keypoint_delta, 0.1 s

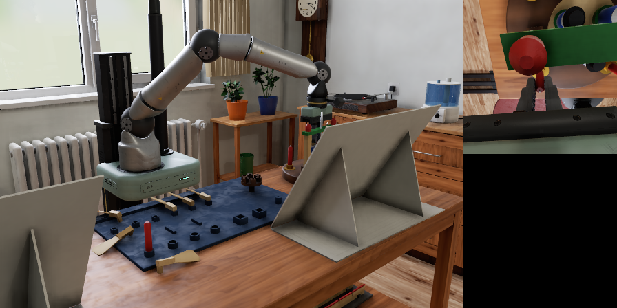R 273 341 1382, -1 100 0, -72 -1 -70, 13. Base. Camera 431, 0 26 96, 100 1 0

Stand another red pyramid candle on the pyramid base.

R500500500508500508492500492 B500500500
